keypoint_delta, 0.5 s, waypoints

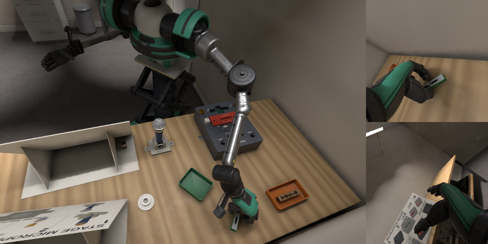R -539 531 795, 49 -16 -86, -87 0 -50, 96, tips 15 -12 123, 21 106 124, 4 106 125, -13 107 122, -28 104 102. L 255 714 193, -1 100 -1, -91 -1 42, 34, tips 15 -22 124, 24 -71 125, 6 -71 125, -10 -40 66, -21 -39 59. Base. Camera 744, 6 76 65, 100 -8 0

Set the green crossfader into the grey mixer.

R500500500 L500510500514501492485501506t500492500i500508500m500510500r499500500l500500500 B500500500
